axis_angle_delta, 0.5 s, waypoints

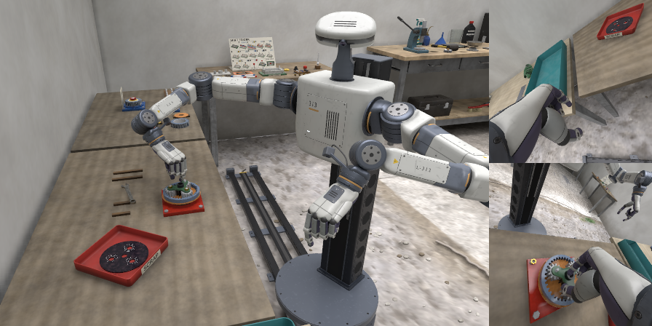R 510 -337 93, 1 0 -100, -37 93 0, 10, tips 15 29 125, 15 64 126, 7 44 74, -10 40 66, -22 39 60. L 494 276 163, 0 0 -100, -99 17 0, 32, tips 15 -14 124, 15 -79 126, 6 -43 74, -9 -40 66, -21 -39 60. Base. Camera 1109 682 705, -61 -67 -44, -74 67 -1

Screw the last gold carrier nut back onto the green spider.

right position: -3.2 -0.5 0.0; rotation: 0.00 0.00 1.00 67.4; gripper: 1.0; thumb: 0.0 0.0 0.0; index: 0.0 0.0 0.0; middle: 0.0 0.0 0.0; little: 0.0 0.0 -0.1
left position: 0.0 0.1 -0.1; rotation: -0.92 0.38 0.07 0.5; gripper: 3.2; thumb: 0.0 0.1 0.0; index: 0.0 0.0 0.0; middle: 0.0 0.0 0.0; ring: 0.0 0.0 0.0; little: 0.0 0.0 0.0
base: 0.0 0.0 0.0
